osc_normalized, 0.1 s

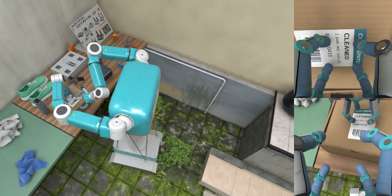R 386 73 214, 80 9 -59, -47 -53 -71, 70, tips 0 -42 123, 41 0 123, 0 41 123, -41 0 123. L 534 22 129, 3 -1 -100, 90 43 2, 49, tips 0 29 123, 34 0 125, 0 -34 125, -31 0 124. Base. Camera -160 667 1314, 8 -55 -83, -98 -21 5

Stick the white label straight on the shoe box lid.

[0.000, 0.000, 0.000, 0.000, 0.000, 0.000, -0.11, 0.000, 0.000, 0.000, 0.000, 0.000, 0.000, 0.000, 0.000, 0.000, 0.000, 0.000, 0.000, -0.077, 0.022, -0.004, 0.000, 0.000, 0.000, 0.28, 0.000, 0.000, 0.000, -0.006, 0.000, 0.000, 0.000, 0.000, 0.000, 0.008, 0.000, 0.001, 0.000, 0.000, 0.000]
